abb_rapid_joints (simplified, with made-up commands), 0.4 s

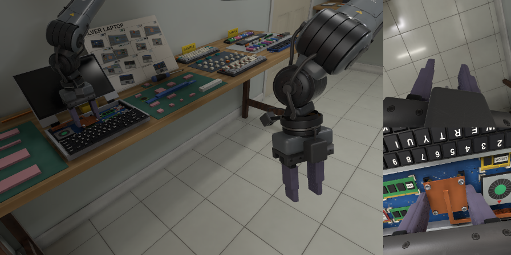R joints 86 29 -127 49 -56 22 -138, 606 -385 33, 0 0 -100, 97 -26 0, 59. L joints 65 30 -67 53 -75 -39 149, 646 334 69, 21 22 -95, 72 -69 0, 41. Torso joints 454. Base. Camera 1020 337 446, -69 -47 -55, -51 86 -8
T_ROB_R: MoveAbsJ [85.6,29.4,-127.3,48.9,-55.9,21.7,-137.6], v10, fine, tool0;
T_ROB_R: g_MoveTo 59.0;
T_ROB_L: MoveAbsJ [65.0,29.8,-66.6,53.3,-74.8,-39.1,149.1], v10, fine, tool0;
T_ROB_L: g_MoveTo 41.0;
Set_torso [453.9];
Set_base [0.0,0.0,0.0];

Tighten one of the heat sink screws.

T_ROB_R: MoveAbsJ [84.5,28.8,-127.5,47.6,-55.1,22.0,-137.7], v30, fine, tool0;
T_ROB_R: g_MoveTo 53.2;
